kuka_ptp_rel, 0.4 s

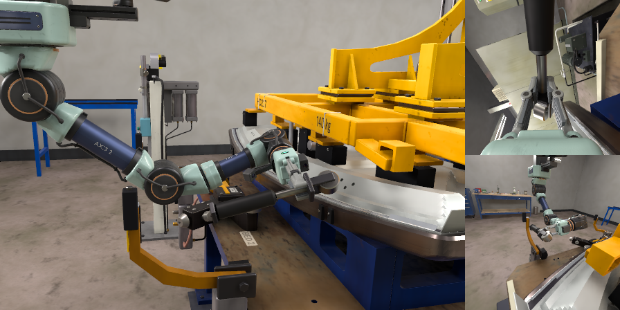R joints -1 46 66 -82 -99 -7, 555 -221 283, -8 -98 -19, 27 16 -95, 15. Torso joints 103. Base. Camera 244 -962 538, 21 95 -23, 98 -21 2

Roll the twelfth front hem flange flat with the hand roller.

PTP_REL {A1 0.11, A2 -2.89, A3 1.73, A4 -4.34, A5 8.67, A6 -12.09}
GRIP(0.0)
